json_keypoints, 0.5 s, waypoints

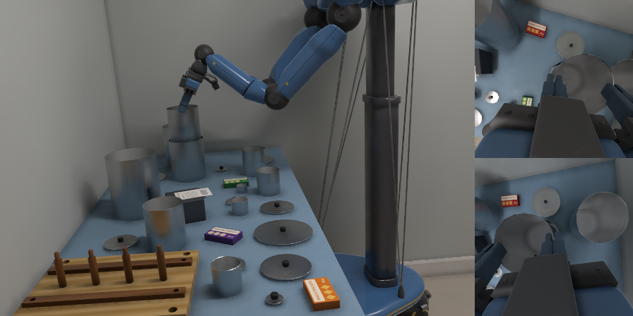R 674 -89 298, 47 1 -88, 3 -100 0, 6. L 669 31 299, 47 2 -88, 4 -100 -1, 6. Base. Camera 501 1814 574, -2 -96 -27, -100 4 -8
{"right": {"points": [618.1, -90.9, 404.3, 673.9, -76.3, 298.3, 674.8, -102.0, 298.3]}, "left": {"points": [612.4, 28.0, 404.8, 669.1, 18.1, 298.8, 668.1, 43.7, 298.9]}, "base": [0.0, 0.0, 0.000]}

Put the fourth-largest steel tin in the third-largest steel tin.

{"right": {"points": [618.7, -102.8, 377.2, 674.6, -84.0, 270.7, 676.0, -124.8, 272.0]}, "left": {"points": [611.4, 40.2, 377.7, 668.3, 25.3, 271.1, 666.8, 66.3, 272.5]}}
